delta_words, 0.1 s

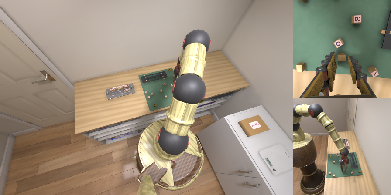R 280 956 697, -1 100 -1, -42 0 91, 28. Base. Camera 1016, 0 88 48, 100 0 0

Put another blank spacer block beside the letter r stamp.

R down 8 near 1 tipaway 0 B500500500
